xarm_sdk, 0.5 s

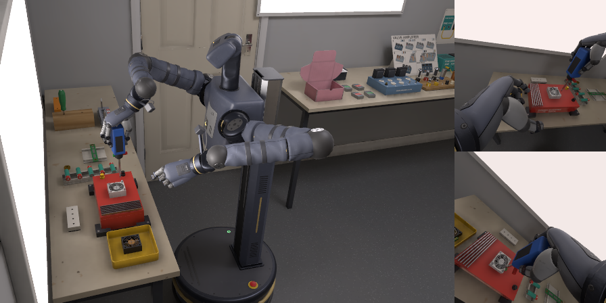R 504 142 275, 6 -2 -100, 98 18 5, 36, tips 17 17 124, 19 67 126, 3 67 126, -12 53 120, -28 60 109. L 361 318 237, 18 -70 -69, -97 -26 0, 50, tips 15 -2 124, 15 -91 125, 6 -43 74, -10 -40 66, -21 -39 60. Camera 575 1500 1041, -29 -81 -51, -95 30 7
right.set_servo_cartesian([504.0, 141.6, 274.6, 176.9, 1.7, 100.5])
right.set_gripper_position(314)
right.move_thumb(16.9, 16.7, 124.1)
right.move_index(19.3, 67.1, 126.1)
right.move_middle(2.7, 67.4, 126.4)
right.move_ring(-11.9, 52.7, 119.5)
right.move_little(-27.6, 60.3, 109.1)
left.set_servo_cartesian([360.6, 318.3, 236.6, 179.8, -46.0, -74.9])
left.set_gripper_position(445)
left.move_thumb(15.1, -2.2, 124.2)
left.move_index(14.7, -91.5, 125.0)
left.move_middle(6.1, -43.5, 74.0)
left.move_ring(-9.6, -40.2, 65.9)
left.move_little(-21.4, -39.1, 59.7)

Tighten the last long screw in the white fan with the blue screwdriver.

right.set_servo_cartesian([496.7, 133.5, 265.7, 177.0, 2.1, 97.4])
right.set_gripper_position(183)
right.move_thumb(19.4, 57.8, 110.0)
right.move_index(19.9, 41.2, 116.9)
right.move_middle(4.1, 52.7, 120.6)
right.move_ring(-11.9, 56.3, 121.0)
left.set_servo_cartesian([360.3, 318.3, 236.7, 179.9, -46.0, -74.9])
left.set_gripper_position(442)
left.move_thumb(15.0, -2.1, 124.2)
left.move_index(14.8, -90.9, 125.2)
left.move_middle(6.1, -43.1, 74.2)
left.move_little(-21.2, -39.1, 59.8)
